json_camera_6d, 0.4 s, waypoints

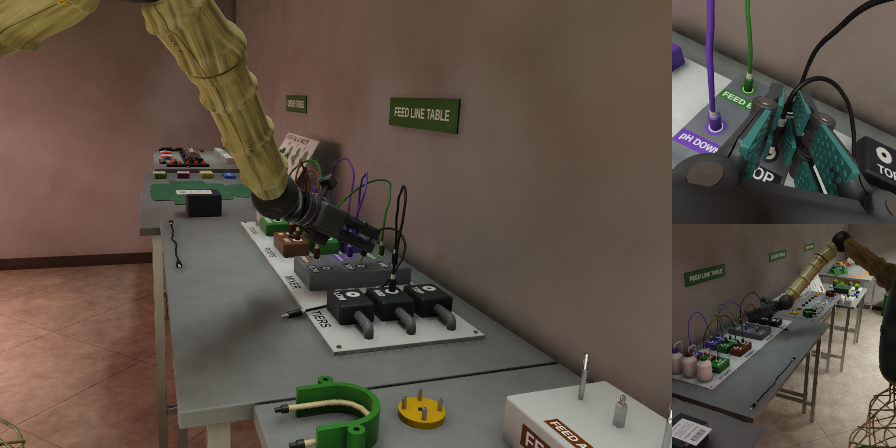R 61 28 1129, 75 35 57, 53 20 -82, 12. Camera 378, 4 -97 -22
{"arm": {"position": [0.061, 0.028, 1.129], "rotation": [0.404, -0.914, 0.034, 0.531, 0.204, -0.822], "gripper": 0.012}}

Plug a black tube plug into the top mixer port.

{"arm": {"position": [0.061, 0.030, 1.130], "rotation": [0.403, -0.915, 0.031, 0.531, 0.206, -0.822], "gripper": 0.010}}
